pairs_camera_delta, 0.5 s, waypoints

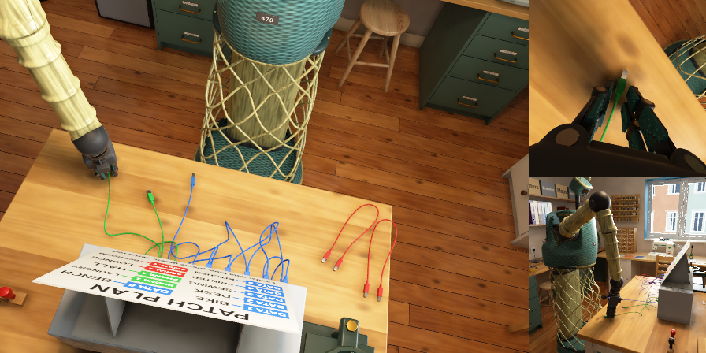R -477 -24 1246, -18 32 93, 92 -27 27, 24. Base. Camera 1146, 12 -49 -86

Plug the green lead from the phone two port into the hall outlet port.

position x=-1 y=+3 z=+5 rotation rx=-0.2 ry=-0.4 rz=+0.3 grip=-10 | base forward=+0 left=+0 turn_left=+0.0
